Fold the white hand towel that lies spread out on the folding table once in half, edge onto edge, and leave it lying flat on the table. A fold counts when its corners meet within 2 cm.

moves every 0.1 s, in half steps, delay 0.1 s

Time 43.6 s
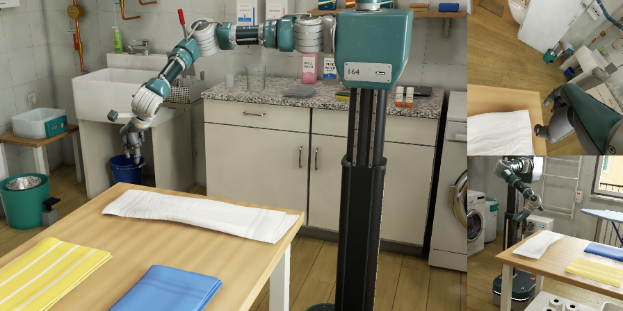C520 R418640637500600500442500581029t515517624i515577626m507544574r490540566l478539560e476552677

hold
hold
hold
R525498484500490500500
R548500468500480500500t500499500i500501500
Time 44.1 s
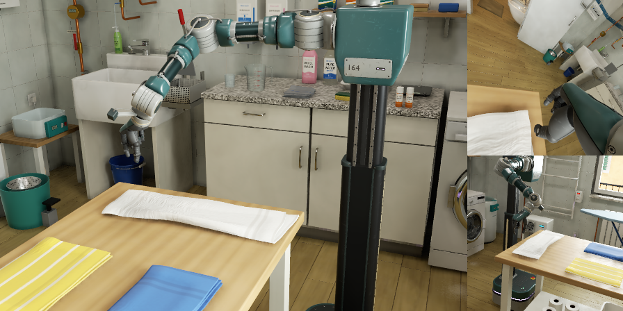C520 R418640637500600500441500581029t515517624i515577626m507544574r490540566l478539560e476552677

R569500454500476500500
R583502446500476500500
R592506443500476500500
R593506446500478500500t500499500
R595506448500478500500
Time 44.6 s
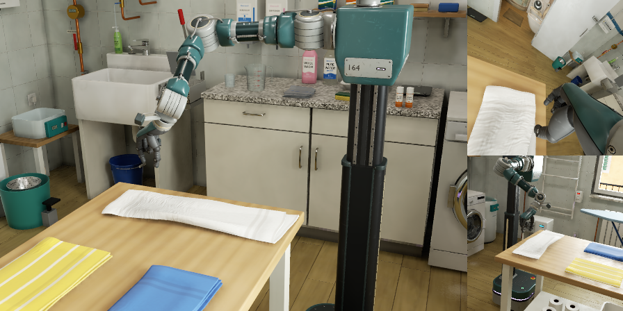C520 R438641624499600500425499566030t515516624i515578626m507544574r490540566l478539560e476552676

R596506452500476498500
R598508455500476498500
R597508457500476500500i500501500
R599510459500476500500e493510460
R599510461498478500500t501499500e494510456
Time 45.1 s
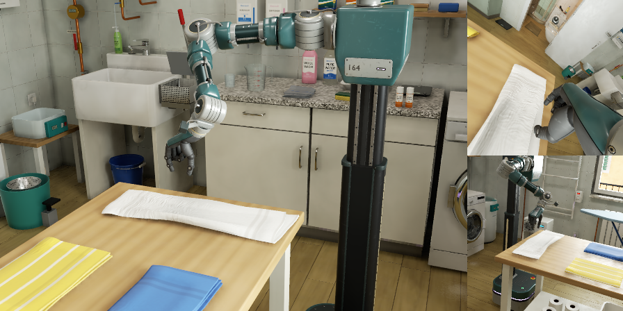C520 R460643612499600501414499550030t514516624i515578626m507544574r490540566l478539560e475555671

R600510463498478498500e494512452
R601512468500476498500
R603512470500476500500t500499500
R604512474500476500500i500501500
R604514476500476500500
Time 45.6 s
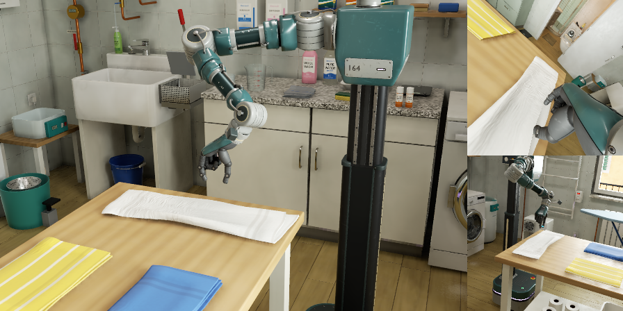C520 R489647602500600500404500529032t515515624i515579626m507544574r490540566l478539560e474561653

R604516478500476500500e514534423
R603518480500478498500
R605520482500478498500t500499500
R604524488500476500500
R601526492500476500500i500501500e538550426
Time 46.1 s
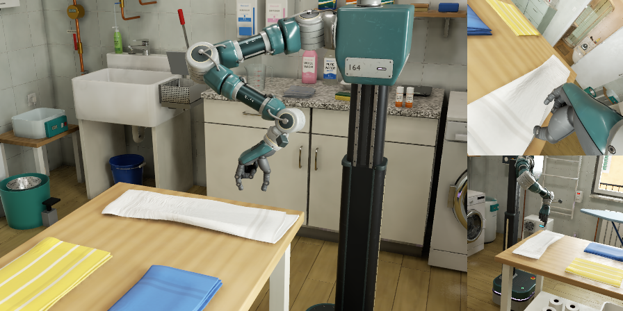C520 R516652596500600500400500508033t515514624i515579626m507544574r490540566l478539560e480573632

R584524497500476500500e535540439
R563520501500478500500e528528458
R534512502500486500500
R512504502
hold
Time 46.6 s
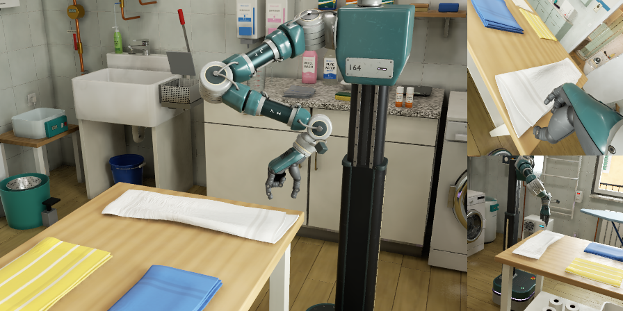C520 R532657595499600500400499490034t515513624i515580626m507544574r490540566l478539560e487580621

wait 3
R502500500
hold
R502500500
R502500500
hold
hold
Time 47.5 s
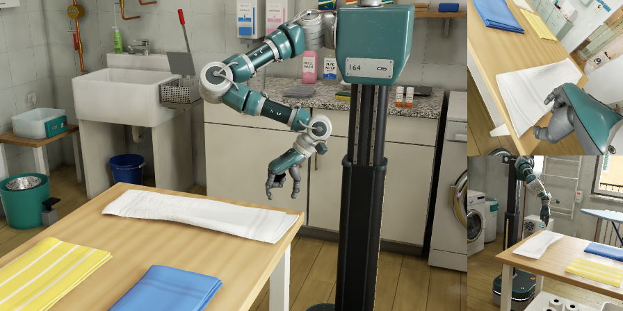C520 R532657596500600500400500490034t515513624i515580626m507544574r490540566l478539560e487580622

R496520499500500498500
R492542499501498496500
R492552499499498496500
R496550499499498496500
R500542500
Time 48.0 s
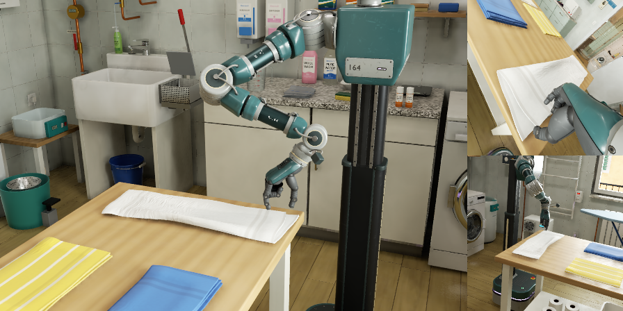C520 R530667595503600500401503489034t515513624i515580626m507544574r490540566l478539560e487583624

R502532500e505524517
R502518500
hold
hold
R504508503
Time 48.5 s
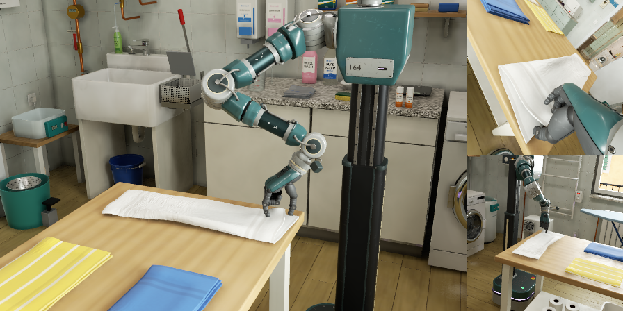C520 R530671595502600500401502489033t515513624i514580625m507544574r490540566l478539560e488586626

hold
Ri501501501
Rt500503500i501497500
R500508502t500509499i501492499m500500499r500500499l501500499
R498510502t501519497i502482497m500500497r500500497l501500498
R496508501t502530493i504470493l501500497
R500508502t503534488i505463488m500500497r500500497
R500506502t503527489i505471489m500500497r500500497l500500498
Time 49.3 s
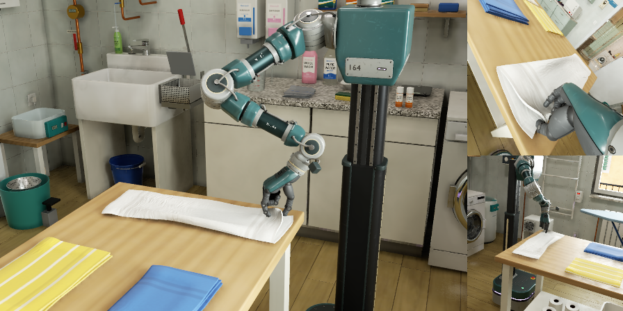C520 R528671595502600500401502489001t517536621i517561622m507544572r490540563l479539557e487586627

R498502500t501515495i500483494m500500497r500500497l500500498
R496502499t500513496i495488496m500500497r500500497l500500498
R493504503t504517493i501482493m500500497r500500497l501501498
R492504501t503517493i500483493m500500497l501501498
R491504503t504519492i502481491m500500497r500501497l500501498
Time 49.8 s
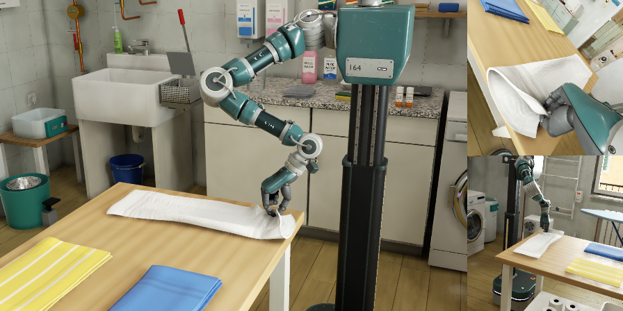C520 R527671594503600500401503489000t514540620i518554622m507544567r490540559l479540554e486584628

R491506503i503482492m500500497l500500498
R491506503t505524490i504479489l500501498
R492506501t505528487i504475486m500501498r500501499l500501499
R492506501t506529486i505474485
R492506501t506529486i505473485r500502499
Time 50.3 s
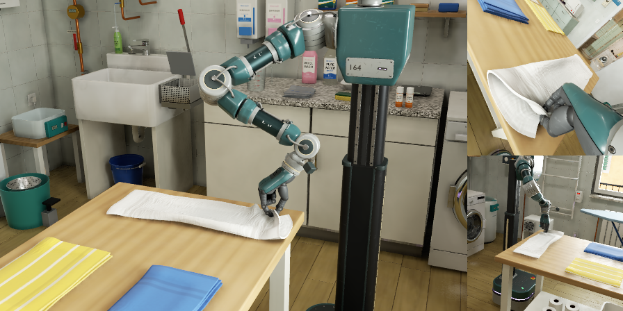C520 R526671594503600500401503489000t513540621i517553622m507544563r490541557l479541551e485584629

R492506501
hold
Rt506530485i505472484
R497506504
Rt506531485
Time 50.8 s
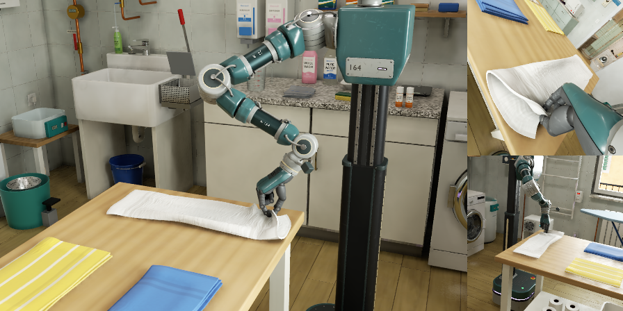C520 R524671594503600500401503489000t514539622i517553623m507545563r490543556l478542551e485583630

hold
R500504502t506532484i505472483
R504490503i506471483
R508472501
R516458499i506470482
R523454498t507532483e498486487
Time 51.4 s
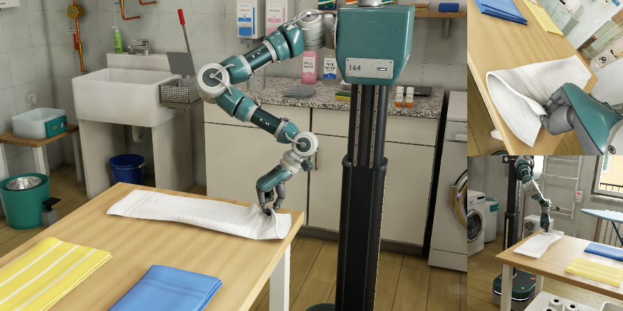C520 R524669594503600500401503489000t513540622i517554624m507545563r490543556l478542551e484582630

R518470499
hold
hold
Ri507469482
hold
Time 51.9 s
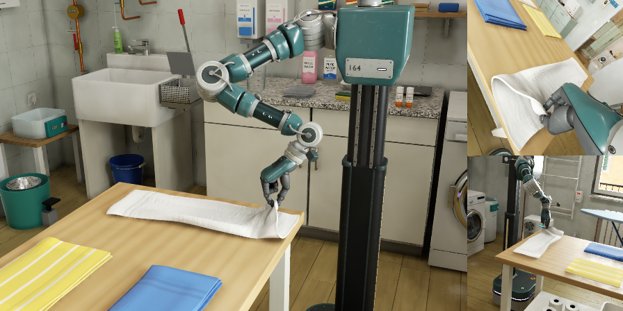C520 R527662594503600500401503489000t513540622i517554624m507545563r490543556l478542551e484580628

hold
Rt507533482i507469481
R510504500
R523514498500500502500
R531522497
R535520496500500502500
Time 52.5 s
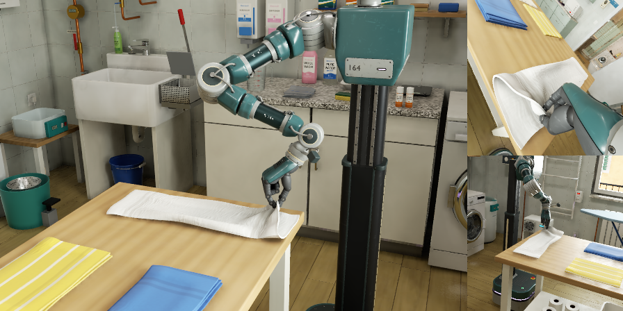C520 R529664594503600500401503489000t513540622i517553624m507545563r490543556l478542551e485582627

R535514496499500504500
R533510498
R524506500
hold
R504500501
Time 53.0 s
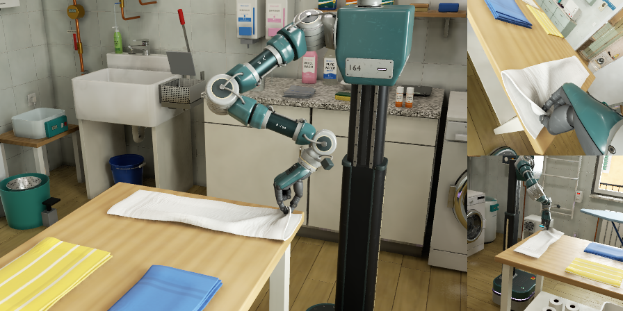C520 R537668593501600500401501489000t513540622i517553624m507545563r490543556l478542551e491589621

hold
hold
hold
R508500501t506530485i506472484m500500501r499500500
R510500502t504517494i503485493m500500502r499499502l500500502
R514500503t502497500i499504500m500499506r500498505l501497505
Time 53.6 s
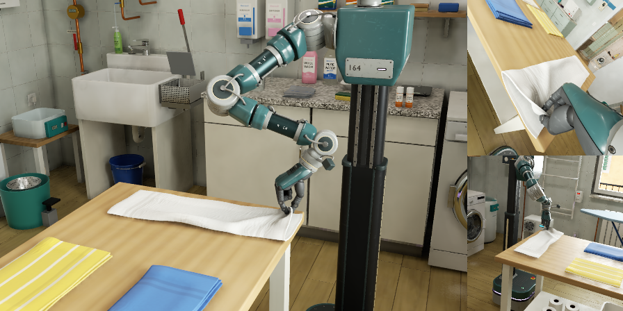C520 R537668593501600500401501489000t513540623i517554624m507545563r490542556l478542552e492590621

R514498503t502494502i499507502m500499506r500498509l501498505e508500489
R514498503t502487502i497512501m500499505l500499503
R514498503t502490502i498508501l500500502
R516498503t501490500i499508500m499500502r500500502l500500502
R516494503t500499500i500501500m499500502
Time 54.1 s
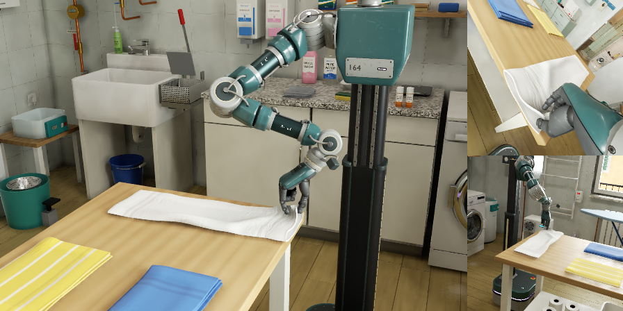C520 R540668593501600500401501489011t515528625i515565625m507544570r490540565l478539557e494590619

R514486503t499495500i500505500m500500502l500500502
R512480502t500499500i500501500m500500502
R506472501500492500500t500493500i500507500m500500502
R496464501500482502500t500499500i500501500m500500502l501500501
R480456500500478502500t500494500i500506500
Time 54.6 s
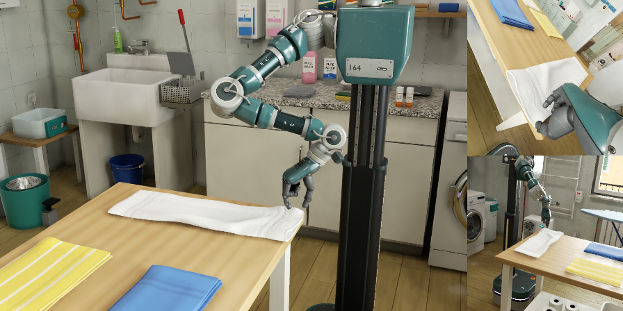C520 R542663593501600500401501485020t515522625i515571626m506544573r490540566l478539559e494590618

R465454500500478500500t500498500i500501500e458442519
R453458500500478500500t500493500i500507500
R447468501500476500500t500499500i500501500
R453478500500476500500t500494500i500506500
R465486500500480500500t500495500i500505500
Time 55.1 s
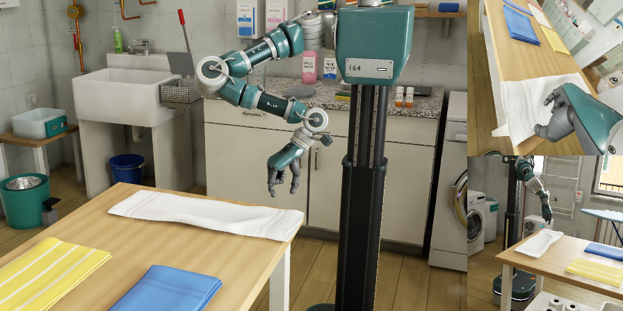C520 R530652593501600500407500462028t515517625i515576626m506544574r490540566l479539560e482574627

R484494499500488500500
R496498499
hold
hold
R480498511500492502500
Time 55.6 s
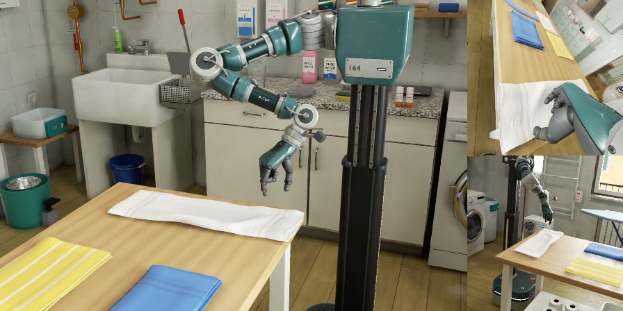C520 R527651593501600500410501457035t515513625i515581626m506544574r490540566l479539560e480571631

R454496520500484500500
R429494532500480500500e470456623
R416494538500480500500e478458655
R411496543500480500500
R413498543498480500500
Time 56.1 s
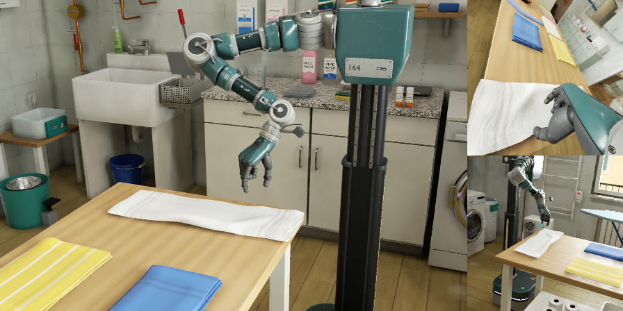C520 R511651599500600501417501444035t515512625i515581626m506544574r490540566l479539560e475563653

R415498543498480502500
R416500548500480502500
R417502552500480500500
R419504556498480500500
R420506559498480500500
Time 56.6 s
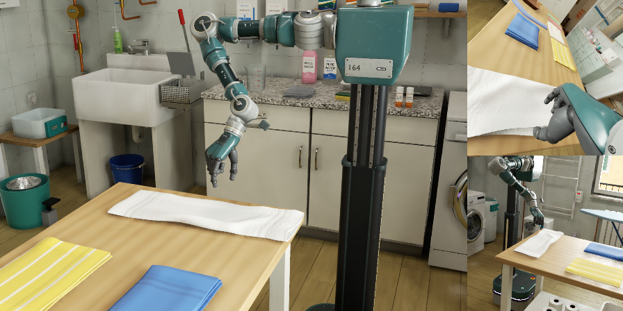C520 R487651612500600500429500430035t515512625i515581626m506544574r490540566l479539560e479551686

R422508559500480500500
R426510562500482500500
R428512562500482500500
R429514564500480500500
R431514567498480500500
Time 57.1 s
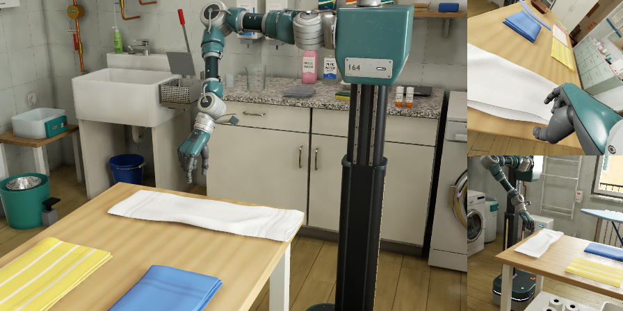C520 R465654630500600500444500417035t515512625i515581626m506544574r490540566l479539560e488543702

R434514571500480500500
R437516568500480500500
R449514558500480500500
R464510544500482500500
R484504523500488502500
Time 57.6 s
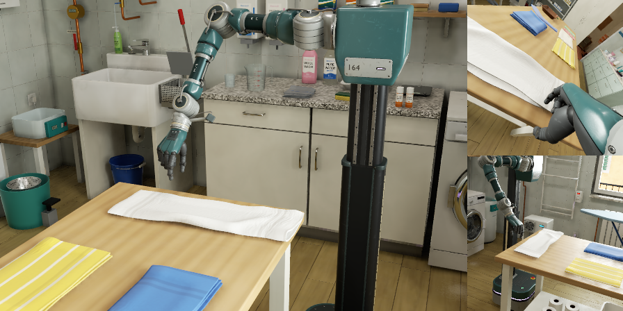C520 R449658647500600500460500408035t515512625i515581626m506544574r490540566l479539560e491545707

R497500506
R502498498500500500500
hold
hold
hold
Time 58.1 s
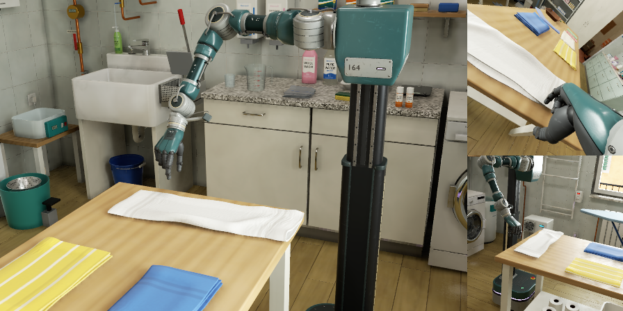C520 R448659648500600500462500408035t515512625i515581626m506544574r490540566l479539560e492546707

R502498498
R503498496
hold
hold
R500498498
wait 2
R492498488t500497500i500503500
R480496478t500498500i500502500
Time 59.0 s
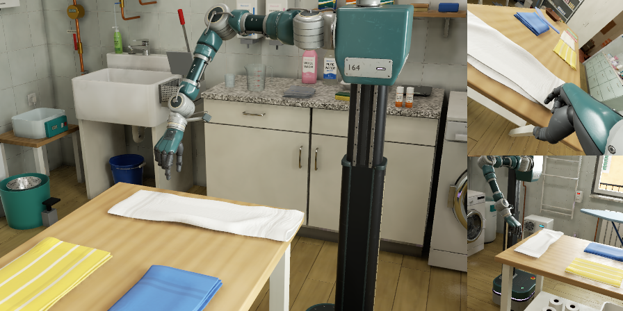C520 R448659647500600500462500408035t515512625i515581626m506544574r490540566l479539560e491546706

R469496468t500495500i500505500
R464496463t500498500i500502500
R462496461t500494500i500506500
R462496461t500497500i500503500
R464498463t500493500i500507500
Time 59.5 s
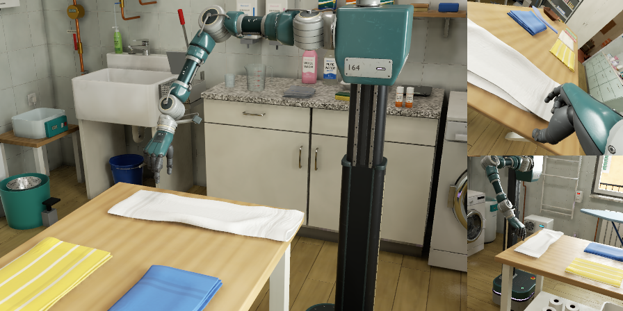C520 R440658639500600500462500408042t515508625i515586626m506544574r490540566l479539560e486547699

R464500463t500496500i500503500
R462500463t500493500i500506500
R464502463t500496500
R464506463t500494500i500506500
R466510463
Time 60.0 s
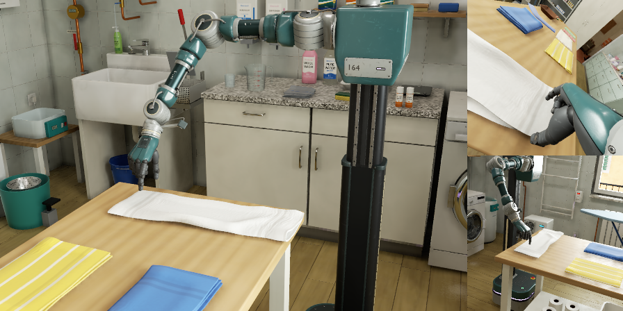C520 R428659629500600500462500408056t515499625i515595626m506544574r490540566l479539560e479552685

R469520468t500494500i500505500
R476528475
R486534485t500495499i500505499
R495534493
R500530498
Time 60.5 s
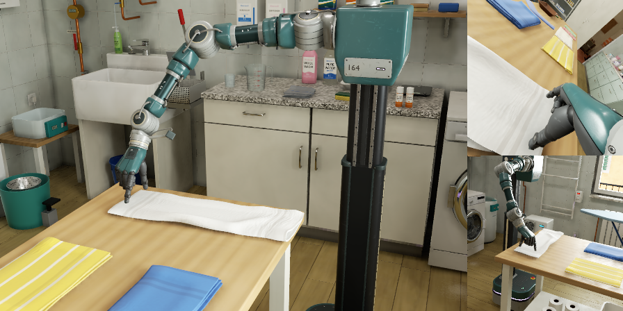C520 R421667622500600500462500408067t515491624i515603625m506544574r490540566l479539560e476559672

R502524500
R504514501
hold
R504506503t501500500
Ri501502500
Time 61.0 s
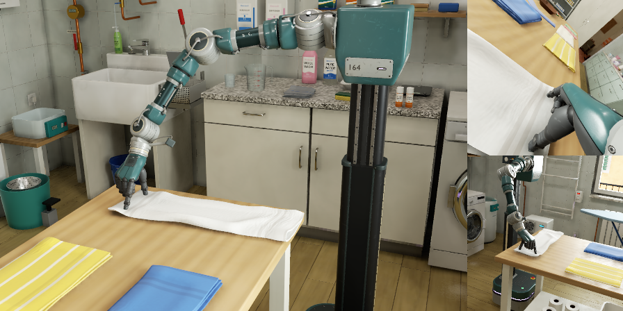C520 R421671621500600500461499408069t514490624i515603625m506544574r490540566l479539560e476561670

hold
hold
hold
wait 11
Ri500499500
Rt501500499i500498500
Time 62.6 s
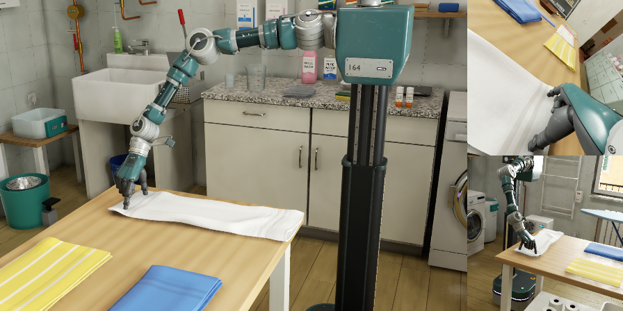C520 R421671622500600500461500408069t515489623i515604624m506544574r490540566l479539560e476561670

Ri500497500
Rt501501500i500496501
Rt501503501i500494502
Rt501505501i500492502
Rt501506502i500491503
R504504503t501506501i500489503
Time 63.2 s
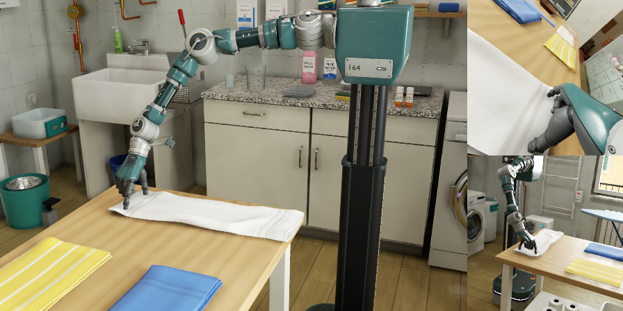C520 R421671621500600499462499408069t515489623i515602624m506544574r490540566l479539560e476561670

R501504506t501505501i500489503
R496504511i501489502
R491506517i501490502
R489506518
R491506519
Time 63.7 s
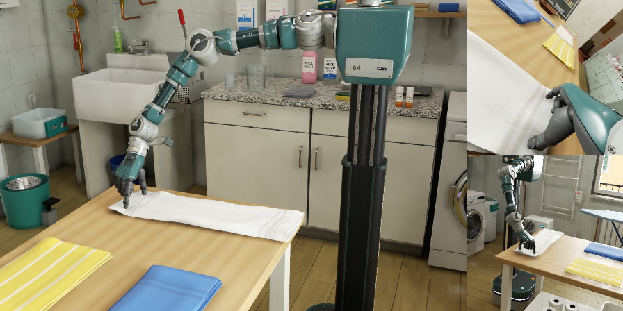C520 R419670623500600499462499408062t518493623i517596626m506544574r490540566l479539560e476562670

R492506519t497501500i499494501
R496506513
Rt496500500i498495501
hold
Rt496501500
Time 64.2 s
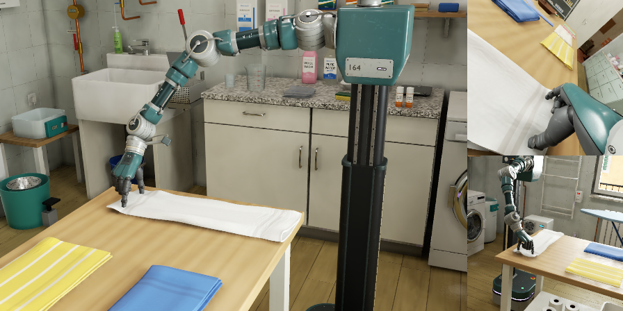C520 R417670624500600499462499408061t516493624i516594627m506544574r490540566l479539560e476563670

Ri499497500
R503508507i498498500
Ri498499500
hold
Ri499499500
Ri499499500
Ri499500500
R501506504
Ri500501500
Ri500501499
Ri500502499
